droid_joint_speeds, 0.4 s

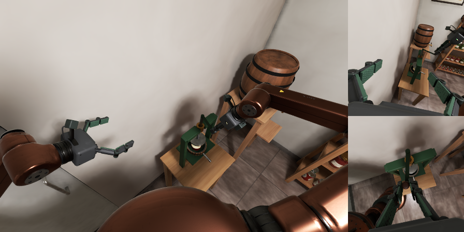R joints -30 113 34 120 -72 60 11, 423 -336 1248, 33 15 -93, 38 -92 -2, 22. L joints 41 64 -6 133 -95 66 8, 440 89 1374, 53 -71 -47, -83 -55 -11, 138. Torso joints 566. Camera 60 -21 1862, 62 -17 -77, -27 -96 0

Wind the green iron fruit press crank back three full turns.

[-0.20, 0.19, -0.20, -0.68, 0.41, -0.22, -0.79, 0.89, 0.00, 0.00, 0.00, 0.00, 0.00, 0.00, 0.00, 0.00, 0.000]
